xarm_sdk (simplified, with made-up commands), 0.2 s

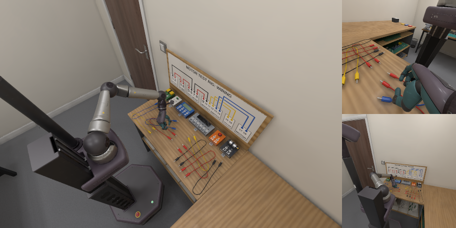R 489 14 878, 18 -45 -88, -93 -37 0, 9, tips 17 30 106, 18 65 108, 6 43 74, -10 40 66, -21 39 59. Base. Camera 174 -523 1862, 33 50 -80, 78 -62 -7
arm.set_servo_cartesian([488.8, 14.4, 877.6, 179.8, -28.6, -68.1])
arm.set_gripper_position(81)
arm.move_thumb(17.2, 29.9, 106.4)
arm.move_index(17.8, 64.7, 107.6)
arm.move_middle(6.2, 43.4, 74.2)
arm.move_ring(-9.8, 40.2, 66.1)
arm.move_little(-21.1, 39.0, 59.5)
base.move(0.0, 0.0, 0.0)

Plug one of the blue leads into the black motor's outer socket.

arm.set_servo_cartesian([485.9, 4.5, 863.3, 179.6, -29.8, -76.4])
arm.set_gripper_position(82)
arm.move_thumb(17.2, 29.8, 106.5)
arm.move_index(17.7, 64.3, 107.8)
arm.move_middle(6.2, 43.4, 74.6)
arm.move_ring(-9.8, 40.3, 65.8)
arm.move_little(-20.8, 39.0, 59.4)
